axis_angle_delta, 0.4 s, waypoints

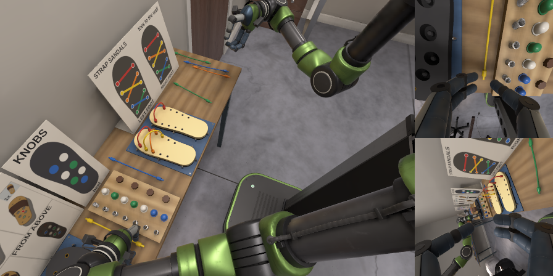R 468 -267 1100, 39 80 -45, -23 -39 -89, 29, tips 0 -24 130, 12 23 130, -12 23 131. L 498 402 888, 1 -11 -99, 1 -99 11, 21, tips 0 20 146, 12 -18 147, -12 -19 147. Base. Camera 304 363 1586, 16 -46 -87, -93 -37 3

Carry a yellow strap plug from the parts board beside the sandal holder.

right position: 0.0 0.0 0.0; rotation: -0.41 0.90 -0.13 0.1; thumb: 0.0 0.0 0.0; index: 0.0 0.0 0.0; middle: 0.0 -0.1 0.0
left position: -0.3 -0.1 -5.1; rotation: 0.42 0.43 -0.80 1.3; gripper: 2.1; thumb: 0.0 0.0 0.0; index: 0.0 0.0 0.0; middle: 0.0 0.0 0.0
